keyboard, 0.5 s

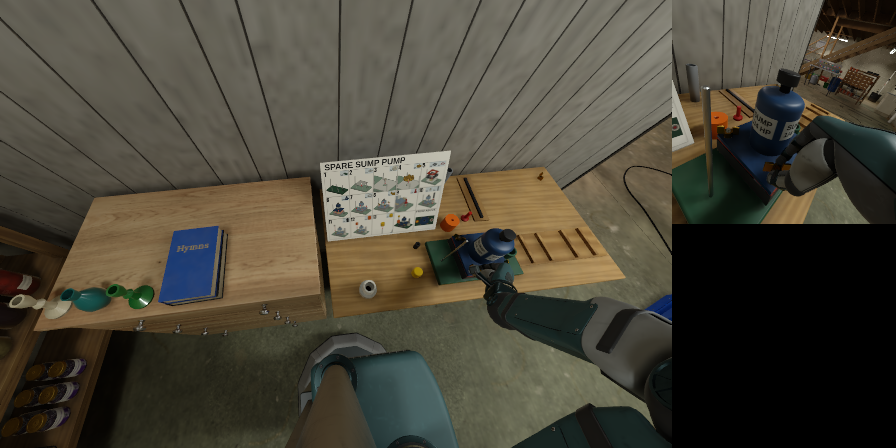R 443 684 203, -11 91 40, 91 -7 41, 4, tips 16 33 124, 16 58 126, 6 45 63. Base. Head 83 62. Camera 1635, 0 88 47, 100 0 0

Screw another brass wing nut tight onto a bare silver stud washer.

> f8 x4
